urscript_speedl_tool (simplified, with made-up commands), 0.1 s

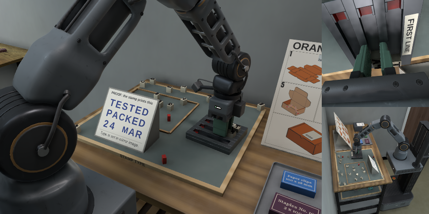R 170 423 659, -1 100 0, 59 1 80, 19. Base. Camera 469, 0 47 88, 100 0 0

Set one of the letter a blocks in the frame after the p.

speedl(in_tool([0.000, 0.000, 0.000, 0.00, 0.00, 0.00]), a=5)
rq_move(162)
set_base([0.000, 0.000, 0.00])
